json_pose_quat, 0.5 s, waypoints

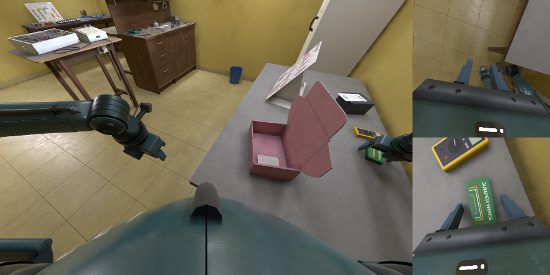R 454 -728 856, 38 -31 -87, -64 -77 0, 84. L 369 162 970, 24 -11 -97, -41 -91 0, 39. Base. Head 0 48. Camera 108 0 1341, 67 0 -74, 0 -100 0
{"right": {"position": [0.454, -0.728, 0.856], "rotation": [0.087, 0.911, -0.326, 0.238], "gripper": 0.084}, "left": {"position": [0.369, 0.162, 0.970], "rotation": [0.029, 0.969, -0.207, 0.128], "gripper": 0.039}, "base": [0.000, 0.000, 0.000], "head": [0.000, 0.836]}

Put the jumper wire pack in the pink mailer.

{"right": {"gripper": 0.017}}
